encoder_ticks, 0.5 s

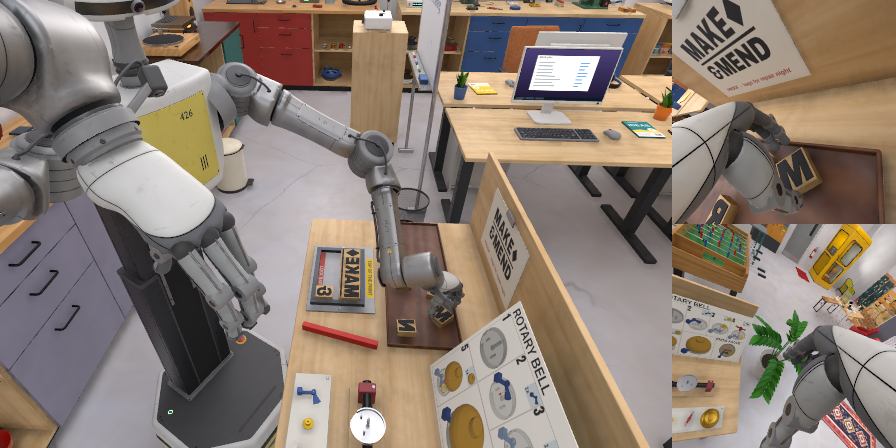R joints 80 75 -32 94 -100 99 -146, 597 -315 1483, 0 0 -100, 100 0 0, 104, tips 9 -10 133, 25 112 135, 7 113 135, -11 113 131. L joints 59 35 -87 72 44 -84 132, 719 285 908, -1 0 -100, -35 -94 0, 63, tips 12 -11 134, 26 -89 135, 6 -91 135, -11 -43 71. Torso joints 912. Base. Camera 852 -476 1776, -42 66 -62, 84 54 0
2956,2906,1683,3118,910,3178,384,104,9,-10,133,25,112,135,7,113,135,-11,113,131,2722,2448,1056,2866,2547,1096,3550,63,12,-11,134,26,-89,135,6,-91,135,-11,-43,71,912,0,0,2048

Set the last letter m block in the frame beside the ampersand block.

2956,2906,1683,3118,910,3178,384,104,9,-10,133,25,112,135,7,113,135,-11,113,131,2708,2429,1051,2831,2535,1118,3549,46,14,-19,134,26,-80,135,6,-81,135,-11,-43,70,912,0,0,2048
